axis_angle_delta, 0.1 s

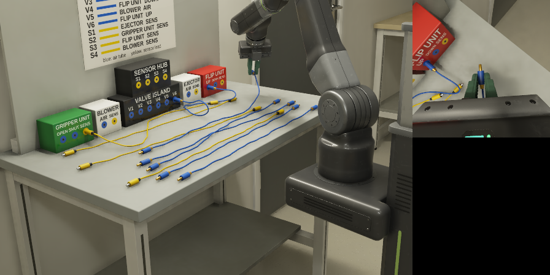R 641 -262 102, 33 -25 -91, -60 -80 0, 12. Base. Camera -733 1213 589, 70 -63 -35, -68 -73 -4

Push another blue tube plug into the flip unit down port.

position: 1.4 1.6 -0.3; rotation: 0.00 0.01 1.00 10.0; gripper: 0.0
base: 0.0 0.0 0.0
